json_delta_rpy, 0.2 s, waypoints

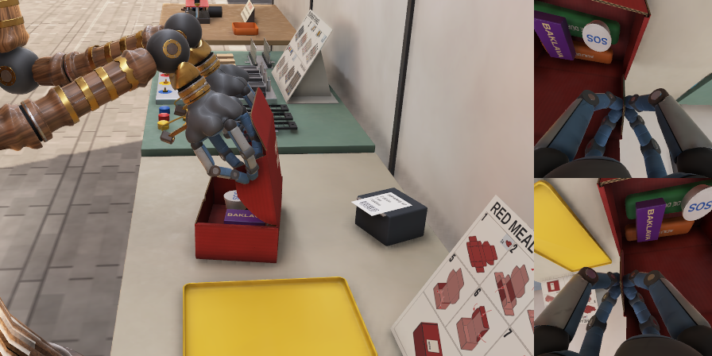R 633 -139 197, 54 -17 -82, 79 45 42, 6, tips 0 -15 175, 10 0 174, 1 11 175, -11 -2 175. L 671 85 196, 56 -2 -83, -58 70 -42, 6, tips 0 14 173, 11 -1 171, 1 -12 172, -11 1 172. Base. Camera 486 -1291 705, 14 90 -41, 99 -14 3

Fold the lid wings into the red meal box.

{"right": {"position": {"x": -18.2, "y": 5.6, "z": -15.3}, "rotation": {"roll": -1.7, "pitch": -8.9, "yaw": 0.5}, "grip": 0.00, "thumb": {"thumb_x": 0.0, "thumb_y": 15.3, "thumb_z": -9.9}, "index": {"index_x": -23.8, "index_y": -0.1, "index_z": -17.8}, "middle": {"middle_x": -0.6, "middle_y": -25.4, "middle_z": -18.7}, "ring": {"ring_x": 26.0, "ring_y": 3.2, "ring_z": -18.9}}, "left": {"position": {"x": -18.2, "y": 1.5, "z": -14.9}, "rotation": {"roll": -1.7, "pitch": -9.4, "yaw": 0.0}, "grip": 0.00, "thumb": {"thumb_x": 1.0, "thumb_y": -11.3, "thumb_z": -6.8}, "index": {"index_x": -16.6, "index_y": 0.7, "index_z": -11.7}, "middle": {"middle_x": -1.0, "middle_y": 18.4, "middle_z": -13.6}, "ring": {"ring_x": 16.3, "ring_y": -3.0, "ring_z": -10.3}}, "base": {"forward": 0.1, "left": 0.1, "turn_left": 0.0}}
